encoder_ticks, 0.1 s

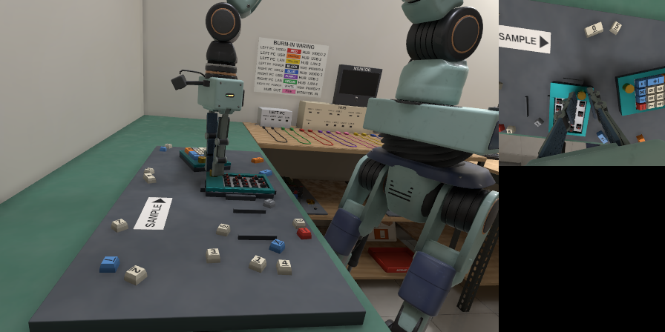R joints 14 43 -8 105 11 32 -29, 483 -174 68, 1 0 -100, -1 -100 0, 27. Torso joints 409. Camera 748 374 253, -52 -80 -29, -85 52 10
2212,2535,1951,3246,2173,2417,1716,27,409

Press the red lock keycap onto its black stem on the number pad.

2210,2520,1950,3251,2169,2428,1715,27,409
